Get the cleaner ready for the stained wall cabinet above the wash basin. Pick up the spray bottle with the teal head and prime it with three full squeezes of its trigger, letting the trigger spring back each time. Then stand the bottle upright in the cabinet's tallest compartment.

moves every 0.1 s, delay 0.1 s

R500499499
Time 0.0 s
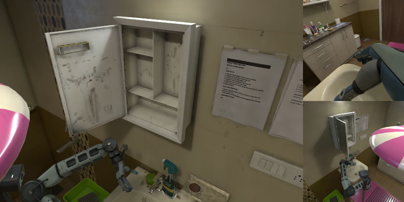C529 R477714424578559480477498403081t513490603i518589604m503590605r489590602l476588586e356721414

R504500500500497499500
R510501501500493497500
R515502503500489495500
R520503504500486494500
R522504505500484494500
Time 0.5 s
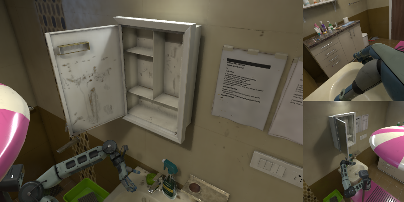C529 R482715426583555490489499401081t513490603i518589604m503590605r489590602l476588586e355721412

R523504505500483494500
R522504505501483493500
R522504504501483493500
R522504504501483493500
R521504504501483494500
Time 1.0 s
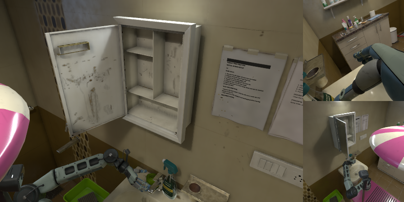C529 R493717430588546514516499401081t513490603i518589604m503590605r489590602l476588586e353719406

R519504504500484494500
R519503503500483493500
R517503503501483493500
R515503502501483494500
R513503501501484494500
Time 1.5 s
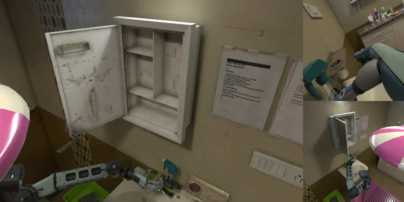C529 R504719434583534545549495413081t513490603i518589604m503590605r489590602l476588586e353715401

R512502501501484494500
R509502500501484494500
R506501499501485494500
R504500499501488495500
R503500498500491497500
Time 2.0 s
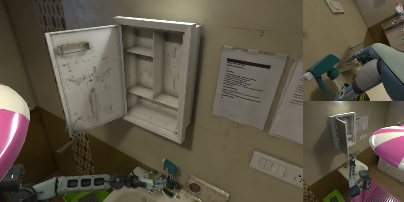C529 R509720435570525567571490430081t513490603i518589604m503590605r489590602l476588586e355711398

R501500498500494498500
hold
hold
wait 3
R500498499
hold
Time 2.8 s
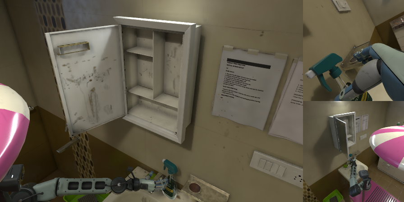C529 R509721435565523572576488436081t513490603i518589604m503590605r489590602l476588586e356709397

hold
R501500499
R506503503503500498500
R511507509506500497500
R515509515508500495500e511520550
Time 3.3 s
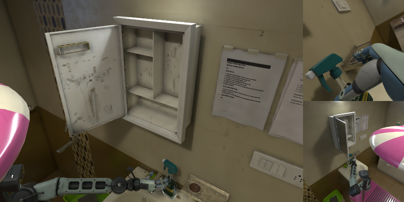C529 R510721436566521573575488435081t513490603i518589604m503590605r489590602l476588586e357709400

R518510516510500494500e514528559
R517509515511499492500e515533558
R514505513511499491500e514534550
R511503510510499492500e513530539
R507501507508499493500e510520526
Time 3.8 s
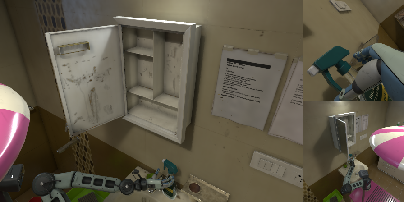C529 R519725444566499575575491434081t513490603i518589604m503590605r489590602l476588586e364725428

R505500505507500495500e508514517
R504500503505500496500e506511513
R502500501503500497500e504506508
Re501502502
hold
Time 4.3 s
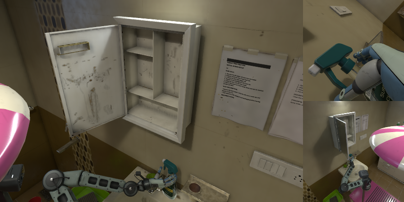C529 R522725447565484574574491433081t513490603i518589604m503590605r489590602l476588586e368732438

R500499499
Rt500504501i500496501m500496500r500496500l500497502
R500497500t500512501i500488501m500488500r500488500l500491504
R500494500i500487501m500488500r500488500l500491504
Rt500512500i500489500m500488500r500489500l501493503e500494496
R500498499t500511500i500489500m500488500r500488500l501491502
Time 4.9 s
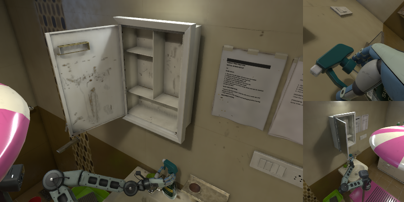C529 R522724447565484574574491433066t513500605i518578606m503579605r490579602l476580589e368731437

Rt500501500i500501500m500488500r500488500l500484502
Rt500502500i500501500m500498500r500501500l500492501
Rt500509501i500499500m500502500r500500499l500501500
Rt500517500i500496500r500499500
Rt500513500m500499499r500499500l500499500
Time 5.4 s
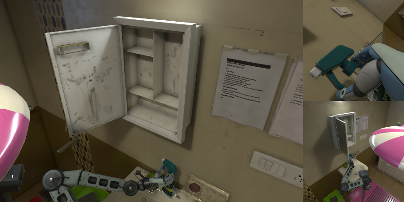C529 R522724447565484574574491433060t513500604i518574606m503571606r489572602l477571592e368731437

R500498499m500497499
R500493499
R500486499l500497501
R500481497
R500478495l500498500
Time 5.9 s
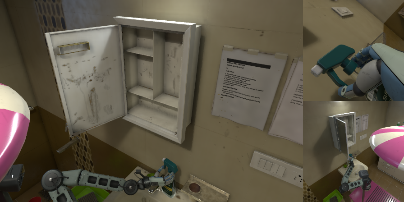C529 R522721447565484574574491433055t513505604i518574606m503571605r489573602l477571592e368728435

R499475491l500499500
R499476488
R499477485e499483484
R499479484
R499482486
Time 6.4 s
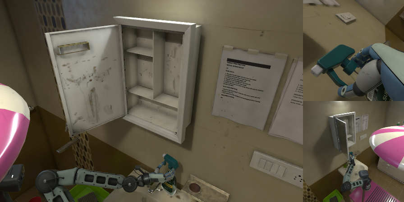C529 R521709443565484574574491433055t513505604i517574606m503571605r489573602l477571592e368718427

R500487489
R500492494
hold
hold
hold
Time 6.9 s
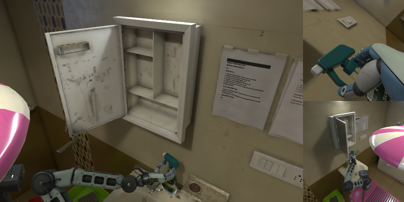C529 R521704438565484574574491433055t513505604i517574606m503571605r489573602l477571592e368713422

Rt499514499i500493500m500496500r500497500l501498500
Rt500523497i500487499m500493499r500495500l501497500
Rl501497500
Rt502524496i500485498m501490498r500495500l500497500
Rt502522496i500484498m501489499r500494499
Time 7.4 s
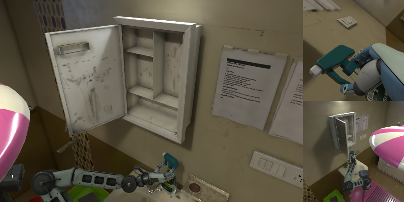C529 R521704438565484574574491433045t512512604i517570605m503568605r489570602l477569592e368713422

Rt502521496i500484498
Ri500484498m500491499r500495499l500499500
Rt501512498i500493499m500496499r500498500
Rt500501500i500501500m500501500r500501500l500501500
Rt500499500i500503500m500503500r500503500l500502500
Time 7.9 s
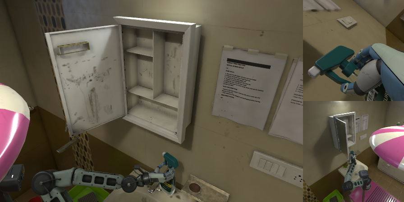C529 R521704438565484574574491433042t512512604i518568605m503565605r489566602l477567592e368713422

Rt500500499i500503500m500503500r500504500l500504500
Rt500505500
R499499499t501505501l500499500
Ri500498501l500499500
hold
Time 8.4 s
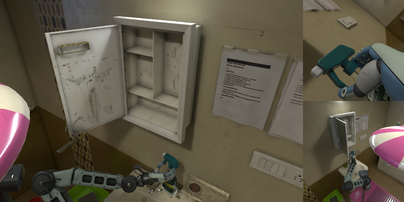C529 R521704438565484574574491433057t512503604i517573605m503571605r489572602l477571592e368713422

Rt499507500i500497500r501500500
Rl500499500
hold
Rt500513500i500496500m500497500r500499500
Rt501521499i500491500m501494499r500498500l500498501
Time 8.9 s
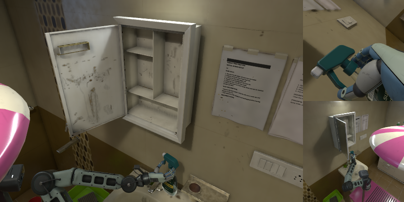C529 R521704438565484574574491433058t512501604i517573605m503571605r490573602l477571591e367713422

Rt501529497i500486499m501492499r500496500l500497501
Rt502527497i500485499m501491499
Rt502523496i500484498m500490498r500497500l500499500
Rt503520496i500482498m500488498r500497500
Rt503521495i500482497r500497500
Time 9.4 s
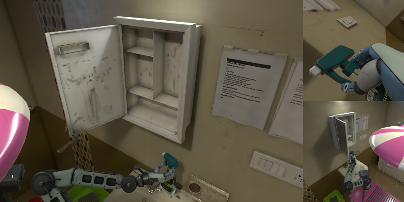C529 R521704438565484574574491433042t511514604i517569605m503567605r490569602l477568592e367713422

Ri500484497r500497500
hold
Rt501512498i500493499m500496499r500499500
Rt500501500i500501500m500501500r500501500
Rt500499500i500502500m500502500r500503500l500502500
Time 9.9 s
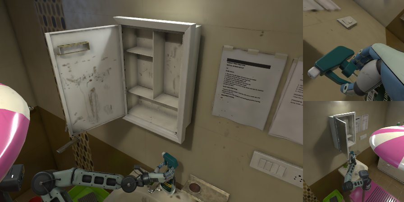C529 R521704438565484574574491433042t511511604i518567605m503564605r490566602l477569592e367714422

Rt501500500i500503500m500503500r500504500l500503500
Rt501504500r500502500l500501500
Rt502504500i500499500l500499500
Ri500497500m500497499l500494500
Rt500505500l500501500
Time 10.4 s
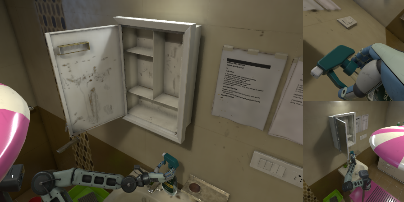C529 R521704438565484574574491433057t512502604i517573605m503570606r490572602l477571592e367714422

Rl500501500
Rm501498500
hold
Rt499511500i500494500m501496499
Rt499519499i500490500m501493499r500498500
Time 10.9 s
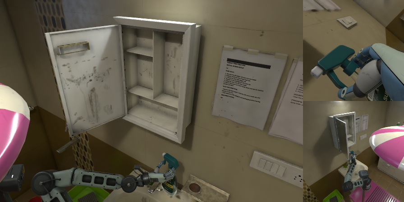C529 R521704438565484574574491433057t512502604i517573605m503570605r490572602l477571592e367713422

Rt500528497i500486499m500491498r500497500l500499500
Rt502527497i500486499m500491499r500497500
Rt504524496i500484498m500490498r500497500l500499500
Rt504521496i500483497m501489498r500497500l500499500
Ri500483497r500497500
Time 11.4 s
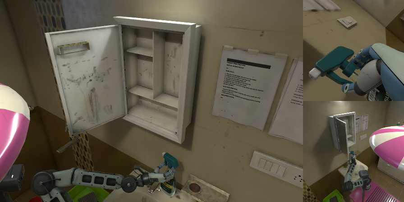C529 R521704438565484574574491433042t510513604i517568605m503566605r490569602l477570592e367714422

Rm500490498r500497500l500499500
Rt503523495r500497499
Rt502512498i500492499m500496499r500499500
Rt500501500i500501500m501500500r500501500l500501500
Rt500499500i500502500m501502500r500503500l500502500
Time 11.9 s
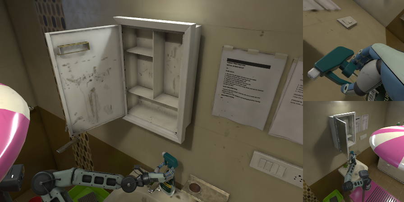C529 R521704438565484574574491433042t510511604i518566605m503564605r490566602l477569592e367714422

Rt500499500i500503500m500503500r500504500l500504500
Rm500501500r500502500l500502500
Rt503504501i500498501l500498500
Ri500497500r499500500l500493500
Rt501506501l500501500
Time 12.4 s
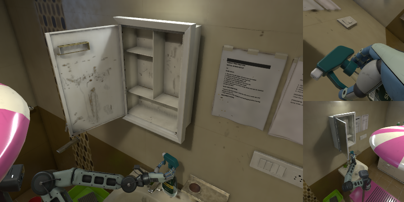C529 R521704438565484574574491433058t511501604i518572605m503570606r490572602l477572592e367714422

Rl500501500
Rt499507500r501500500
hold
R501493494501503500500t500510500i500496500m500497499
R502483486502506499500
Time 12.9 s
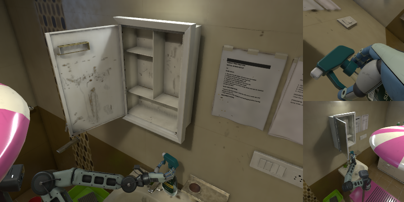C529 R521704438565484574574491433058t511500604i518572605m503570606r490572602l477572592e367713422

R498472478503509498500t499510500
R492464472503511499500
R487461469503510499500i500495500
R484460467503508500500
R484458468502507500500
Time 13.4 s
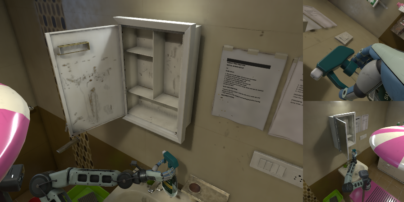C529 R519689426576480562562493422056t510502604i518572605m503570605r490572602l477572592e364716421

R488457469501506500500
R494453472500505500500
R503452477500504500500
R510451481500504500500
R515451483500504501500
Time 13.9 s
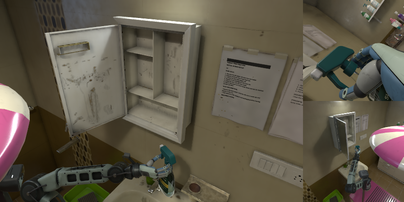C529 R515665411582480554554495416056t509502604i517571605m503570605r490572602l477572592e363709410

R517451485500503501500e524471490
R519450485500503500500e526470488
R518452487500503500500
R517451487500503500500
R514448489500503500500
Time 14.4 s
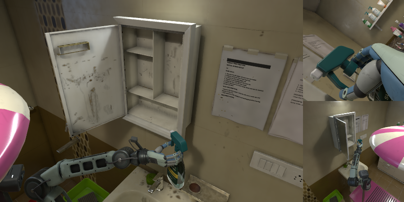C529 R524639403585482549549496413056t509502604i517571605m503570605r490572602l477572592e376693404

R510448491499503501500
R504446494
R497447498500502501500
R489448504500502501500e518486488
R482450509t502508501m501496500l499499500e515488488
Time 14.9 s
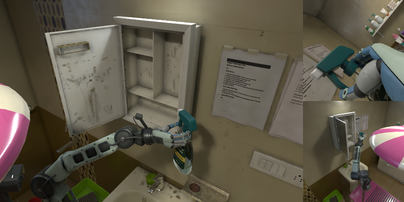C529 R529611400588484545545496411056t509502604i517571605m503570605r490572602l477572592e390681397

R478452513500499500500
R475456517500497500500
R473459520500495500500
R474461523500492499500
R475463525499489498500t501509500i500496500m500497499l500498500
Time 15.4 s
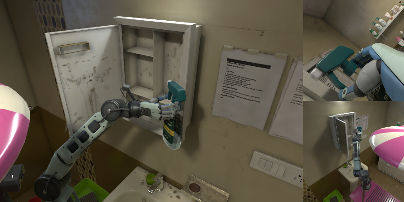C529 R517586408587485547547496412056t510502604i518571605m504569606r490572602l477571591e398675390

R477466526499486498500
R482470525499484498500
R487474522500483498500
R490478519500483497500
R493482516499484497500
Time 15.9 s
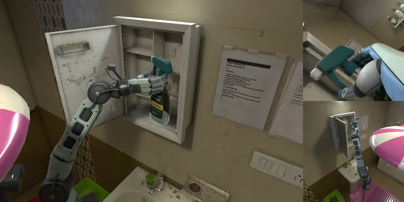C529 R506569423571484568568494427055t510502604i518571605m503569605r490572602l477570591e408669380

R496486512499486498500t499509500l500498500
R498489509500489498500
R499493505500493498500
R499496502
hold
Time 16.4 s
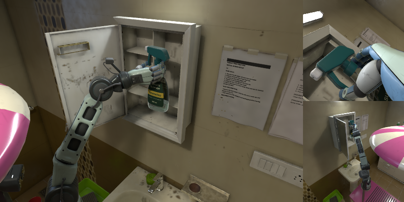C529 R503562430553482583583490444055t510502604i517571605m503569605r490572602l477570591e416666373

hold
R499499499500499500500
hold
hold
R505499506
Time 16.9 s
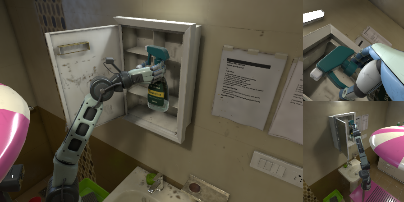C529 R503562431552482583583490446055t510502604i517571605m503569605r490572602l477570591e417666372

R511500515
R517500522l500497501
R519500526
R520500528501500499500
R520500527l500499500
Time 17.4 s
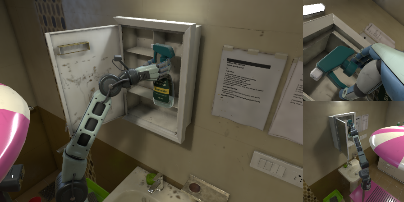C529 R510562440552482583583490446055t510502604i517571605m503569605r490572602l477570592e425665377

R518500524
R515500519501500500500
R511501518
R507504512e505501505
R503508505e495499494
